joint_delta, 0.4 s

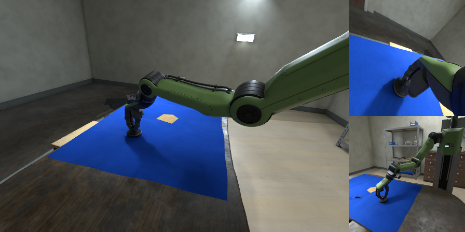R joints 37 20 57 -62 27, 661 -395 619, 0 0 -100, 82 -57 0, 14, tips 16 32 124, 24 61 126, 6 61 125, -10 40 61. Torso joints 505. Camera 393 124 939, 18 -89 -42, -97 -23 7

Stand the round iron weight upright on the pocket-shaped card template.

R513542521439552487t501520493i498489496m500490496r500501496
